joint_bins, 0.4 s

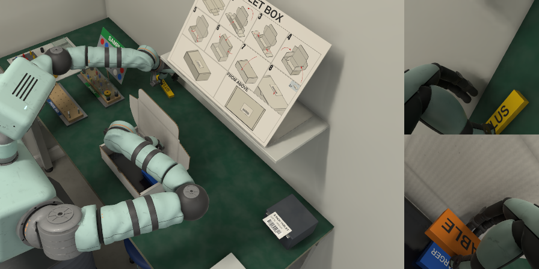R joints 94 47 -73 127 91 -117 139, 467 -48 105, 0 -1 -100, 100 -2 0, 34, tips 13 16 104, 18 63 105, 4 63 106. L joints 88 46 -70 59 73 -63 46, 753 242 60, 7 22 -97, -99 16 -4, 42, tips 13 -12 104, 18 -67 105, 3 -67 105. Torso joints 157. Base. Camera 11 -763 1216, 45 47 -76, 77 -63 6

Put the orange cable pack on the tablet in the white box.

140 70 114 80 122 125 142 62 129 127 129 128 128 128 128 128 128 128 128 128 128 128 128 128 133 128 128 128 128 128 128 128 128 128 128 128 128 128
